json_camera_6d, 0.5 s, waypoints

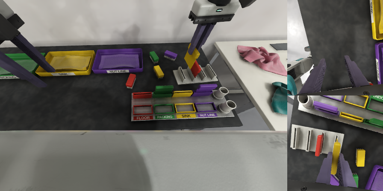R 220 -198 439, 0 50 87, -99 14 -8, 15. L -311 -62 313, 0 50 87, -1 -87 50, 50. Base. Head 0 60. Camera 462, 0 -50 -87
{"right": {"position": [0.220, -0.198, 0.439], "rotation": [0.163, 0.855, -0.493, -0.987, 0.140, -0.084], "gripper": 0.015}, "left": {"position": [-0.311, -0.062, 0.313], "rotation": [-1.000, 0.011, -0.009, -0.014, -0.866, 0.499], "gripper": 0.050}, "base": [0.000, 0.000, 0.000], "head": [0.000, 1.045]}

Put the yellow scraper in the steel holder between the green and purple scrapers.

{"right": {"position": [0.214, -0.182, 0.417], "rotation": [0.441, 0.775, -0.453, -0.897, 0.380, -0.224], "gripper": 0.000}, "left": {"position": [-0.311, -0.062, 0.314], "rotation": [-1.000, 0.009, -0.010, -0.013, -0.865, 0.501], "gripper": 0.050}, "base": [0.000, 0.000, 0.000], "head": [0.000, 1.045]}
